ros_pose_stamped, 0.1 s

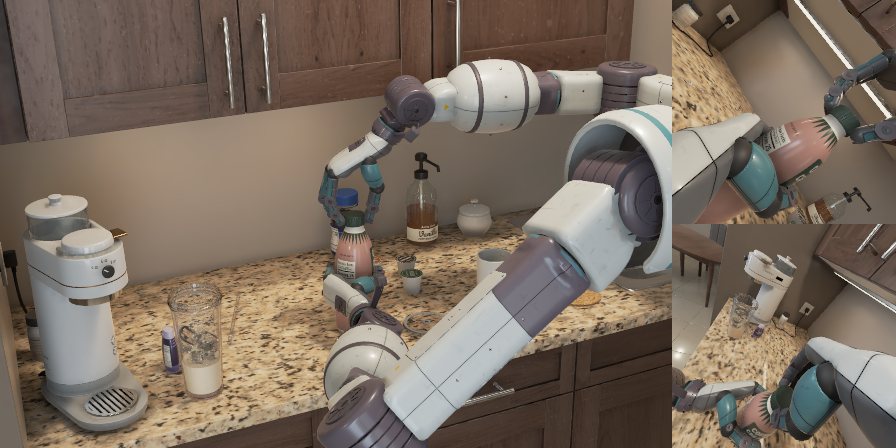R 617 378 250, 1 0 -100, 38 92 0, 34, tips 22 28 153, 28 83 154, 6 83 155. L 637 351 116, 69 -72 2, -72 -69 1, 40, tips 22 -30 151, 30 -95 152, 6 -85 153. Camera -915 1001 867, 87 -33 -36, -37 -93 -4
right_pose: {position: {x: 0.6169, y: 0.3785, z: 0.2495}, orientation: {x: 0.196, y: 0.981, z: 0.001, w: 0.003}}
right_gripper: {position: 0.0341}
right_thumb: {thumb_x: 0.0218, thumb_y: 0.0285, thumb_z: 0.1529}
right_index: {index_x: 0.0280, index_y: 0.0827, index_z: 0.1544}
right_middle: {middle_x: 0.0063, middle_y: 0.0832, middle_z: 0.1546}
left_pose: {position: {x: 0.6374, y: 0.3509, z: 0.1161}, orientation: {x: 0.646, y: -0.275, z: 0.654, w: 0.283}}
left_gripper: {position: 0.0395}
left_thumb: {thumb_x: 0.0218, thumb_y: -0.0302, thumb_z: 0.1509}
left_index: {index_x: 0.0295, index_y: -0.0948, index_z: 0.1523}
left_middle: {middle_x: 0.0061, middle_y: -0.0854, middle_z: 0.1526}

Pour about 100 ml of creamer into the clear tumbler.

right_pose: {position: {x: 0.6169, y: 0.3785, z: 0.2465}, orientation: {x: 0.196, y: 0.981, z: 0.001, w: 0.003}}
right_gripper: {position: 0.0191}
right_thumb: {thumb_x: 0.0262, thumb_y: 0.0708, thumb_z: 0.1369}
right_index: {index_x: 0.0286, index_y: 0.0537, index_z: 0.1435}
right_middle: {middle_x: 0.0073, middle_y: 0.0677, middle_z: 0.1487}
left_pose: {position: {x: 0.6372, y: 0.3507, z: 0.1161}, orientation: {x: 0.647, y: -0.275, z: 0.652, w: 0.282}}
left_gripper: {position: 0.0246}
left_thumb: {thumb_x: 0.0278, thumb_y: -0.0694, thumb_z: 0.1388}
left_index: {index_x: 0.0290, index_y: -0.0683, index_z: 0.1480}
left_middle: {middle_x: 0.0063, middle_y: -0.0765, middle_z: 0.1497}
